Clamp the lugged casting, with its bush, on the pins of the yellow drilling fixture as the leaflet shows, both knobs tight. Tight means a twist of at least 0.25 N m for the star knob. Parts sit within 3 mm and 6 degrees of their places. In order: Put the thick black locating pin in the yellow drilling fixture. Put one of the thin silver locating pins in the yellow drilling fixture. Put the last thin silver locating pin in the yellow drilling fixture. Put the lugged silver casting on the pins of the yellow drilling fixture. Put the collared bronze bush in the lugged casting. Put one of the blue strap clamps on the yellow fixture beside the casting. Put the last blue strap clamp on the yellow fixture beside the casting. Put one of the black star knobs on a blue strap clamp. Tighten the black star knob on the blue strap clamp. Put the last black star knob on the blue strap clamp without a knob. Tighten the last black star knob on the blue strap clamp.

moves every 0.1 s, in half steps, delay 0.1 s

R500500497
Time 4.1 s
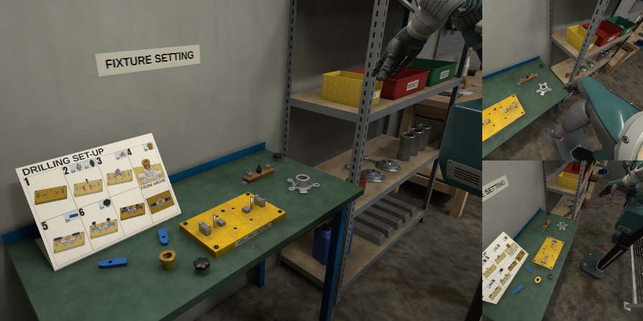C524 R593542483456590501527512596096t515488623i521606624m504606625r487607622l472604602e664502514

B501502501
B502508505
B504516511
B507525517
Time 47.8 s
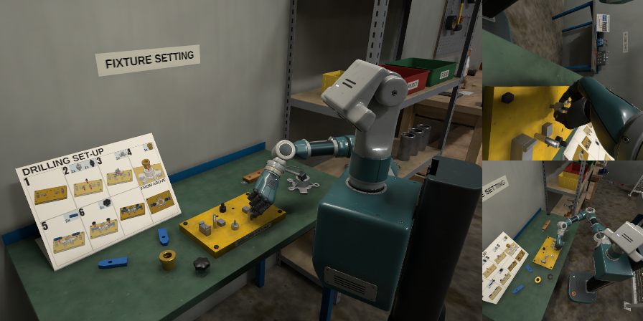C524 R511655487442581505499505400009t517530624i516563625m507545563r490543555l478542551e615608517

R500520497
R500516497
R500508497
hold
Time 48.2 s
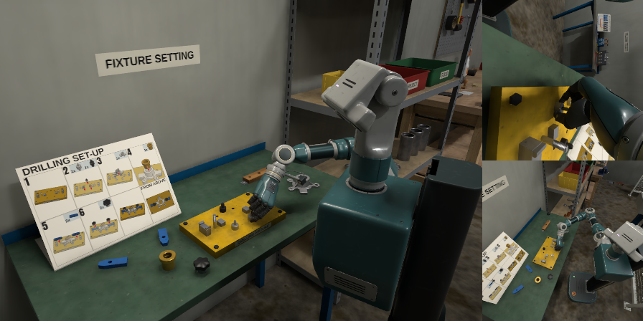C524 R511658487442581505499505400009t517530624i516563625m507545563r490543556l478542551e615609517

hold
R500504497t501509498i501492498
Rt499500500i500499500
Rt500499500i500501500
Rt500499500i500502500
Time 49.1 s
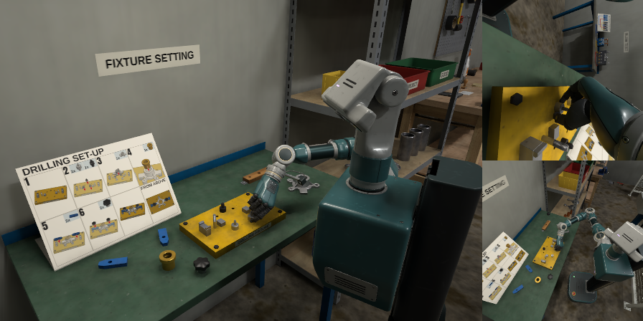C524 R511659488442581505499505400013t516527624i516565625m507545563r490543556l478542551e615609517

Ri500513500m500500507r500498507l501498506
Ri500511500m500500506r500500504
Rm500500506r500500504l500500503
Rr500500502l500500502
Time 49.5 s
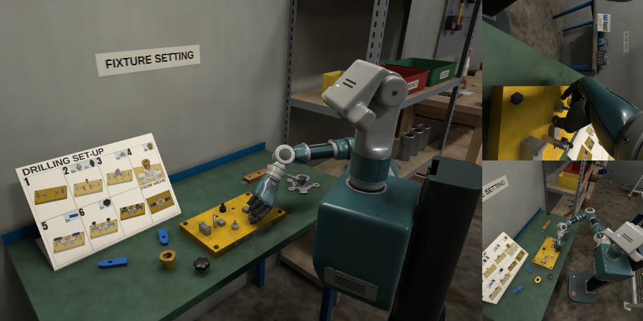C524 R511659488442581505499505400025t515520624i515576625m507544571r490541562l479539557e615609517

Ri500503501r500500502l500500502
Ri500502501r500500502
R501496494t500501500i501501501
R501488494i501500501r500499501
R500468497i501499500r500499501
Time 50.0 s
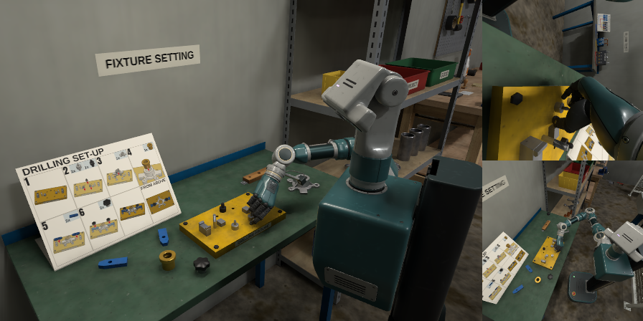C524 R511658488442581505499505400027t515519624i515578626m507544574r490541565l478540559e615609517

R502444499501502502500i500496500
R510428510501512502500t500492500i500504499
R525422527500530500500t499486500i499510500
R537432540499544498500t500484500i500514500
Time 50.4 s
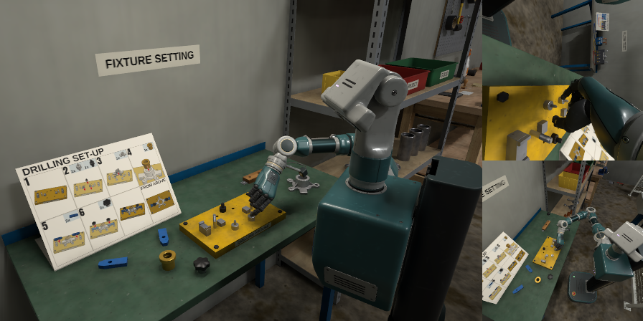C524 R512648489442581507496506400026t515519624i516577626m507544574r490540566l478540559e617606516

R544454550497554500500i500509500
R548476554497560500500t500495500
R549488556497562500500
R546494556497560500500
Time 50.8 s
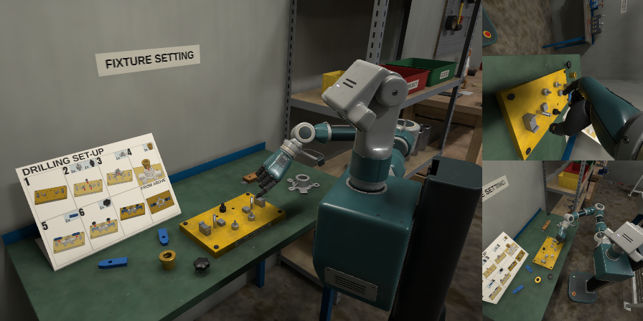C524 R521638500449582527460504409048t515503624i515590626m507544574r490540566l478540559e633595508

R544498557497560500500e551458448
R544500557499560498500
R544500557499562498500
R544500557497562500500
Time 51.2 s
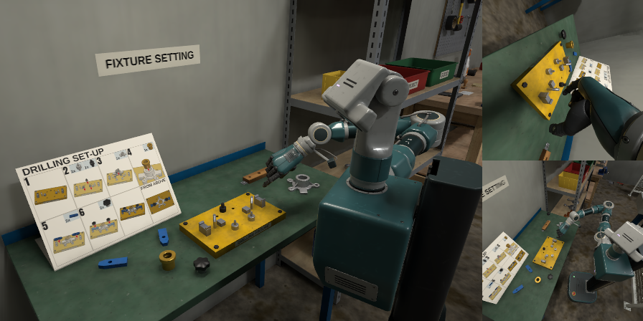C524 R531638513465582545424503435049t515503624i515590625m507544574r490540566l478540559e644585497

R543500558498560501500
R544500560498560501500
R544500560498562501500e510490483
R544500560498562501500e510510493
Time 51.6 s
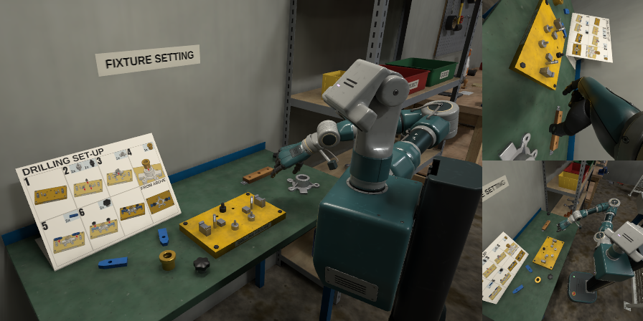C524 R542638526487583554404502473049t515503624i515590625m507544574r490540566l478540559e647576490

R542500561500562503500
R542502561498562501500
R542506561498562501500
R543516562500562500500
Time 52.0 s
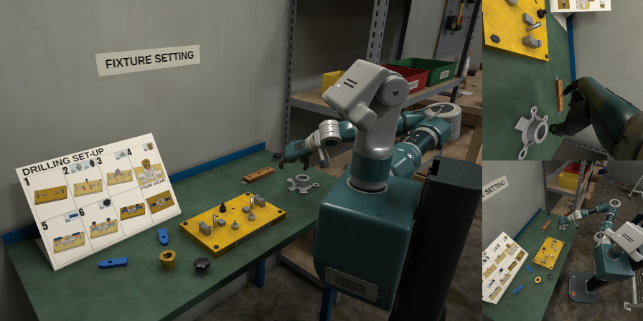C524 R552638539510584554402500517049t515503624i515590625m507544574r490540566l478540559e648578490

R543530562500560500500
R538546554497552500500
R527560537499538498500
R515556521500524500500
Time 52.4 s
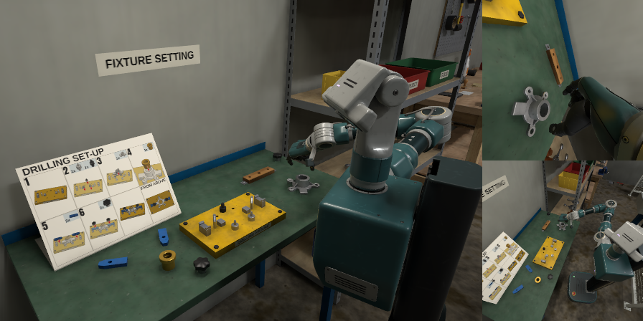C524 R562643552530584545417500556049t515503624i515590625m507544574r490540566l478540559e645582495

R505542506
R502524499500504500500
hold
hold
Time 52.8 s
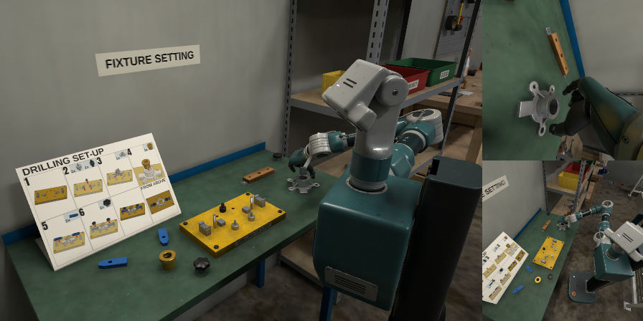C524 R564653555534585541424500564049t515503624i515590625m507544574r490540566l478540559e642585499

hold
R499504496
R499510496
R498520494500500497500
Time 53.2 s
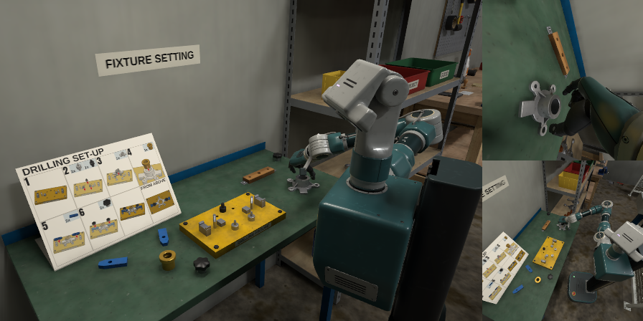C524 R564653554534585541424500565049t515503624i515590625m507544574r490540566l478540559e642585499

R496524495t500502500i500498500
R498522497t500503500i500497500
R500514497t500509500i500491500m500500498r500500498l501500499
R500506497t500501500i500499500m499500500r500501500l501499501
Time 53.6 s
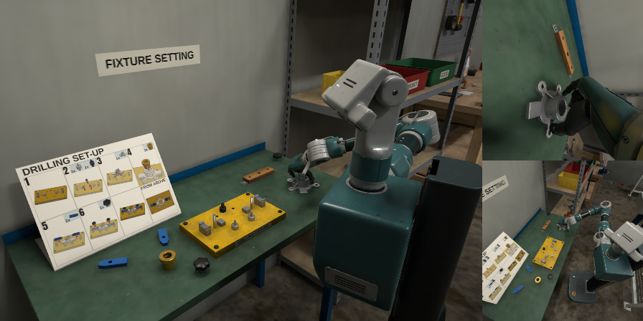C524 R564658554535584541424501565046t515505624i515588625m507544574r490540566l478540559e640586501

Rr500500501
Rt500497500m500500501r500500501l500500501
Rt500502500i500497500
Rt500504500i500495500
Rt500504500
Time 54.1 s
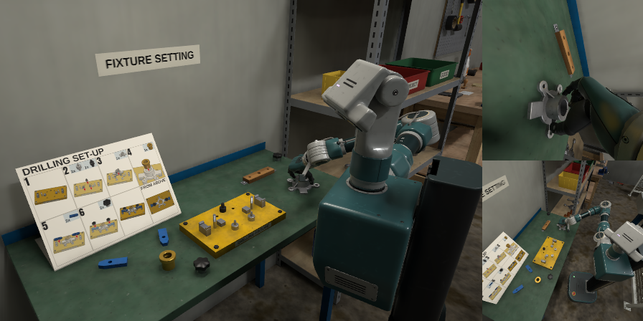C524 R564659554535584541424500565044t515506625i515586625m506544574r490540566l479539560e640587501

Rt500504500i500495500
Rt500504500i500499500
Ri500501500
Rt500503500i500501500
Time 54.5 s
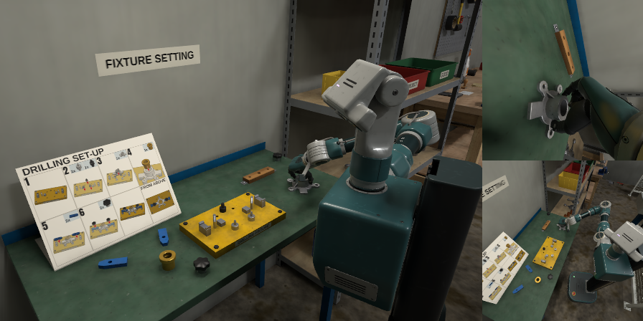C524 R563659554535584541424500565036t515512624i515582626m506544574r490540566l479539560e640587501

Rt500503500
Rt500504500
Rt500501500i500497500
Rt501508499i501491499m500500499r500500498l500500498
R499492498t501514498i501484498m500500497r500500497
R500486497t501517497i501483498r500500497l501500497
R500476497t501519497i501482498m500500497r500500497
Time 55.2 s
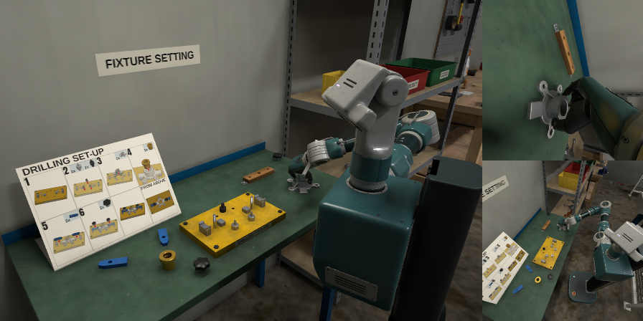C524 R564658554535584541424501565032t515515624i516581625m506544573r490540565l479539558e640587501

R500468497m500500497r500500497l501501497
R500470497t500518497m500500497r500500497
R500478497m500500497r500500497l500500498
R498488497m500500497r500500497l500500498
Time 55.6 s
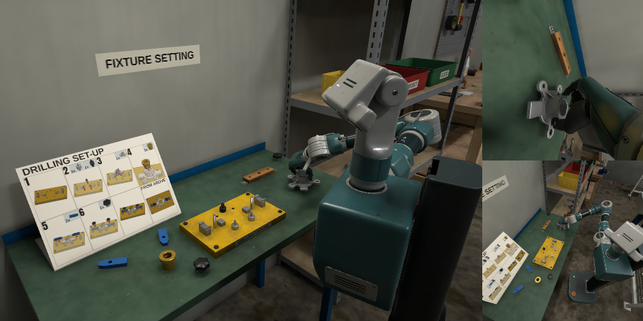C524 R564654554535584541424501565032t516516624i515581625m506544569r490540561l479540555e641585499

hold
R499496498m500500497r500501498l500501498
hold
R500494497
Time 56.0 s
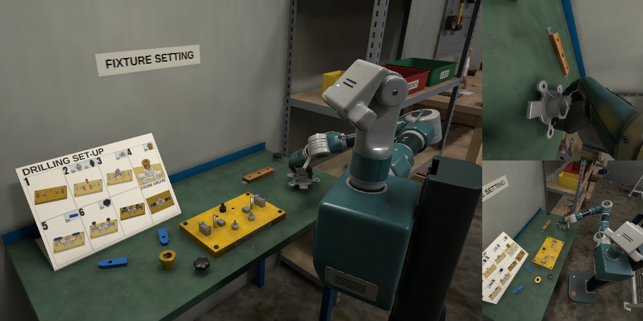C524 R563653554535584541424501565032t516516624i515581625m506544566r491540558l479540553e641585499

R498486494m500501498r499501499l500501499
R494476489501494502500
R482462479501480502500e515494484
R470454463500466500500r500501499
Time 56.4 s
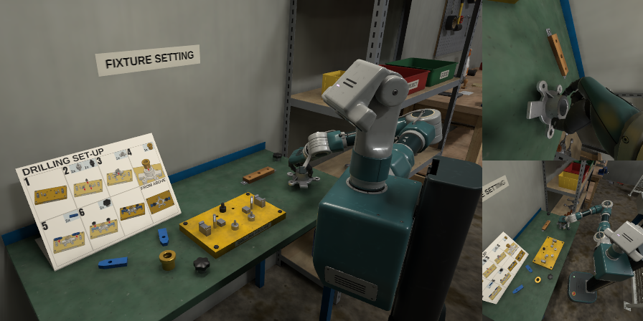C524 R563650554534584542423500563032t516516624i515581625m506545563r490541557l478542552e642585499

R456456448500452500500
R449462441500442500500
R445468439501438502500
R445474439500438503500
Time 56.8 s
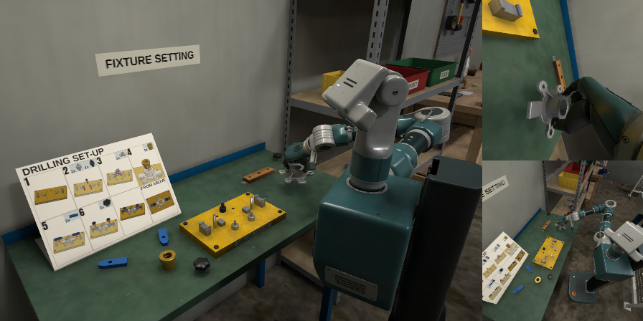C524 R554642545520584550407501536032t516516624i515581625m506545563r490542556l478542551e645582494

R445478439498438501500
R443480440498438501500
R444484442501438502500e490500510
R444486442500436503500e487520519
